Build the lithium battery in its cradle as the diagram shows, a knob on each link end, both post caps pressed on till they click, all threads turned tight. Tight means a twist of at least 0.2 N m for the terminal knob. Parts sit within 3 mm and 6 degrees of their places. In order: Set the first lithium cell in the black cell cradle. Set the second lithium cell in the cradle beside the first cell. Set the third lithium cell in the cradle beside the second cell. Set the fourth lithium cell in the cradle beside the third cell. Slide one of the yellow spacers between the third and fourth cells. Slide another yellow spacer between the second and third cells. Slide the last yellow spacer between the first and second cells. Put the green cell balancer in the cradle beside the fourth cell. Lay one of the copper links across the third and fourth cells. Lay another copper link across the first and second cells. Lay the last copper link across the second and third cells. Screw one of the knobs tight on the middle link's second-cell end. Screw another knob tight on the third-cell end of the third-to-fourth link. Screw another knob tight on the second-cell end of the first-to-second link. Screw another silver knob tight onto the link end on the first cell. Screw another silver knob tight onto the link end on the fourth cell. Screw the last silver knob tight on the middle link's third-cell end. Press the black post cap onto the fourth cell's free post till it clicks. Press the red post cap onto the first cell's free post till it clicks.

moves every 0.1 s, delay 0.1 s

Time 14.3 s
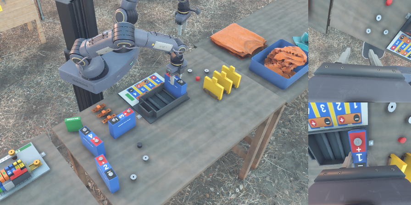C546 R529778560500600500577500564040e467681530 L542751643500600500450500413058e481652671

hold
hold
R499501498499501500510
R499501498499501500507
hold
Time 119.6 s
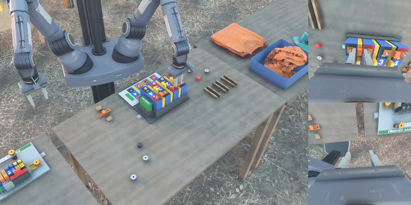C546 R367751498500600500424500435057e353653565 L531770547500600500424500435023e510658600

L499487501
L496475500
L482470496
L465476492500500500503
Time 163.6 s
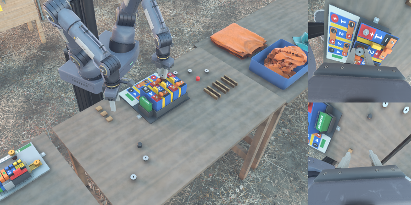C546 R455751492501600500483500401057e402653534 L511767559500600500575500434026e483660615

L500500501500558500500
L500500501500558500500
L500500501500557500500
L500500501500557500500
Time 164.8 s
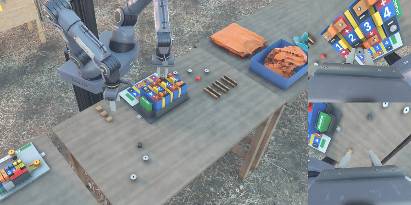C546 R456751492501600500483500401057e402653534 L511767560500600500400500509026e505667626

L500499501500557500500
L500499501500558500500
L499499501500558500500
L499499501500558500500
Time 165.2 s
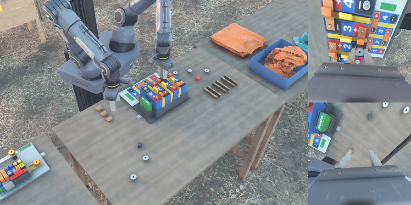C546 R456751492501600500483500401057e402653534 L511767559500600500439500579026e511670628

L499499501500558500500
L499499501500558500500
L499499501500558500500e516515506
L499499501500558500500
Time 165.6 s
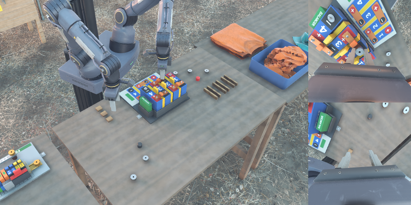C546 R456751492501600500483500401057e402653534 L511767559501600500519500598026e517675630

L499499501500556501500
L499499502500545501500
L499499502500533500510
L499499502500518500506
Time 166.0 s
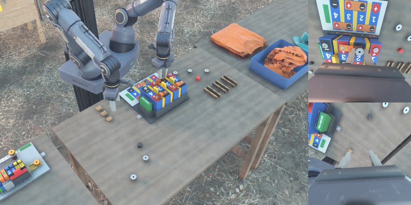C546 R456751492501600500483500401057e402653534 L511767559500600500579500561026e522681632

L500499502500507500500
hold
hold
L499499501
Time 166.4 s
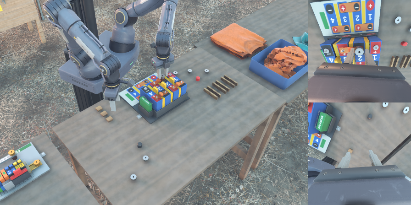C546 R456751492501600500483500401057e402653534 L511767560500600500586500552032e523682632

hold
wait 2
L499500501500477500500
L499500501500454500500
L500499501499444500500
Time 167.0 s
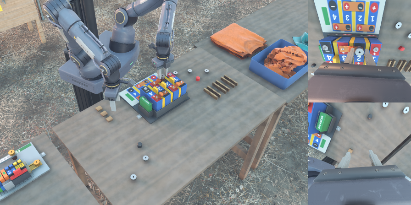C546 R456751492501600500483500401057e402653534 L511767560500600500572500569032e522681632

L500499501499445500500
L500499501500443500500
L499499501500443500500e490491495
L499499501500442500500
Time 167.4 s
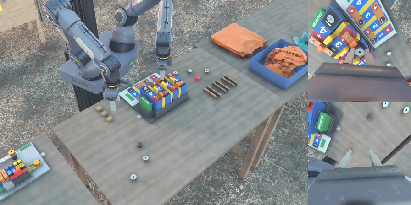C546 R456751492501600500483500401057e402653534 L511767559500600500499500600032e517675630

L499500501500444500500
L500500501500445500500
L500499501499443500500
L500499502499443500500
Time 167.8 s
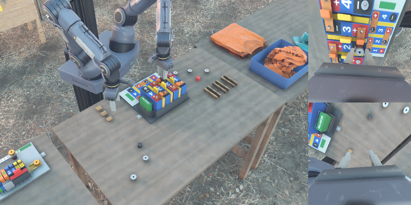C546 R456751492501600500483500401057e402653534 L511767559500600500420500561032e510670628

L499499502500443500500
L499499501500444500500
L499499500500444500500
L500499501500444500500
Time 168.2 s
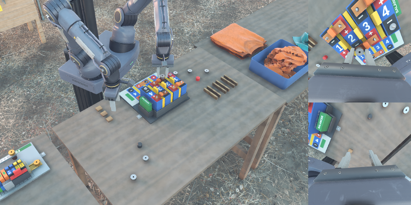C546 R456751492501600500483500401057e402653534 L511767559501600500400501493032e505667626

L500499502499444500500
L500499502499443500500
L499500502500443501500
L499500501500443501500
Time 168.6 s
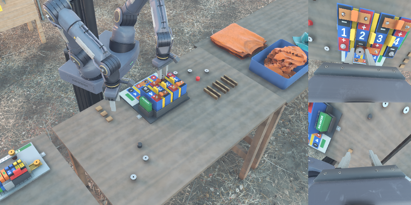C546 R456751492501600500483500401057e402653534 L511767560500600500437500423032e499663623

L500499501500443500500
L500499501500444500500
L499499501500446500500
L499499501500455500500e489498494
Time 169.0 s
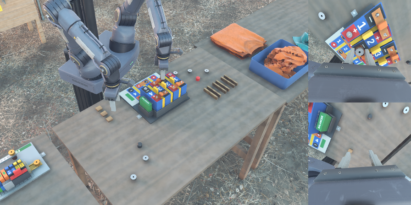C546 R456751492501600500483500401057e402653534 L511767559500600500513500401032e491661619

L500499501500467500500
L500500502500482500500
L500500502500494499500
hold
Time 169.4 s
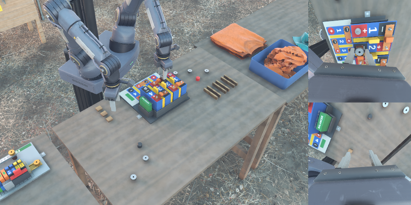C546 R456751492501600500483500401057e402653534 L511767559500600500552500415032e488661617

L499499501500500500468
hold
hold
hold
hold
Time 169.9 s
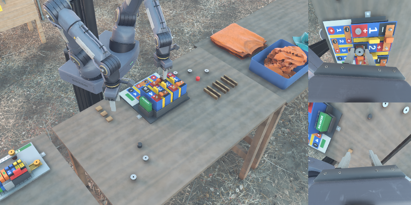C546 R456751492501600500483500401057e402653534 L511767559500600500552500415028e487661617

hold
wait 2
L500500501499523500500
L500500501499546500500
L500500501500555500500
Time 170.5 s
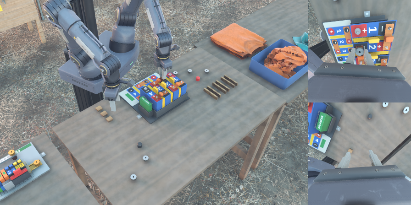C546 R456751492501600500483500401057e402653534 L511767559500600500542500409026e489661618

L500500501500555500500
L500500501500556500500
L500499501500557500500
L500499501500556500500
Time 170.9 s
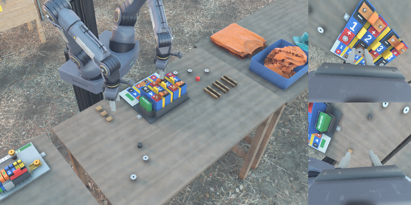C546 R456751492501600500483500401057e402653534 L511767559500600500463500407026e496662621

L500499501500556500500
L500499501500557500500
L500499501500557500500
L500499501500557500500
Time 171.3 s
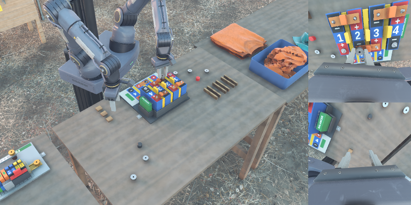C546 R456751492501600500483500401057e402653534 L511767559500600500407500463026e502665624

L500499501499555500500
L500499501499557500500
L500499501500557500500e518512507
L500499501500556500500
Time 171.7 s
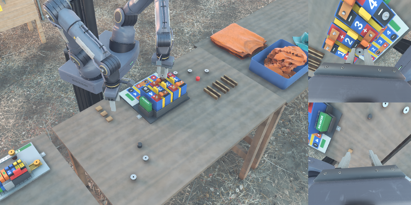C546 R456751492501600500483500401057e402653534 L511767559500600500410500543026e508668627

L500499501500557500500
L500499501500557500500
L500499501500557500500
L500499501500556500500
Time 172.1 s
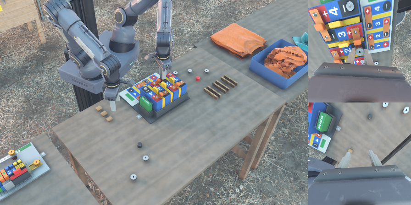C546 R456751492501600500483500401057e402653534 L511767559500600500470500595026e515673630

L500499501500556500500
L500499501500557500500
L500499501500556500500
L500499501499545500500
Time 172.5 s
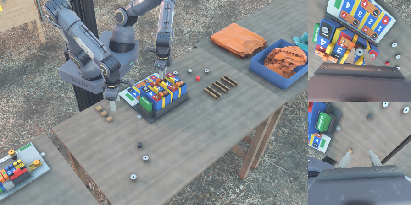C546 R456751492501600500483500401057e402653534 L511767559500600500549500587026e520678631

L499499502500534500500
L498499502500519500500
L499499502
hold
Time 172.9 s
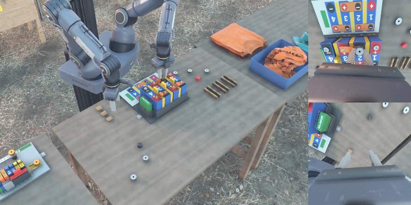C546 R456751492501600500483500401057e402653534 L511767559500600500585500553024e523681632

hold
L499499502500512500500e505506501
L499499502500522500500
L499499502500518500500
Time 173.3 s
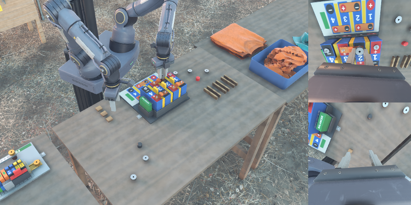C546 R456751492501600500483500401057e402653534 L511767559500600500588500548024e524682632

hold
hold
L500499502500502500510
L500499502500502500507
